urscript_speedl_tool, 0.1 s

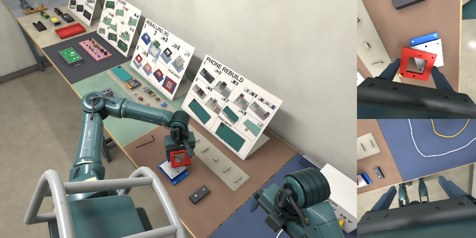R 240 618 213, 0 100 0, 59 0 -81, 110. L 15 821 560, 1 100 1, -98 1 -20, 79. Base. Camera 890, 1 73 68, 100 -1 0

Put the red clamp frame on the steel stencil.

speedl(in_tool([0.000, 0.000, 0.000, 0.00, 0.00, 0.00]), a=5) # right
rq_move(0) # right
speedl(in_tool([0.032, 0.071, 0.009, -0.02, -0.04, -1.08]), a=5) # left
rq_move(90) # left
set_base([0.000, 0.000, 0.00])
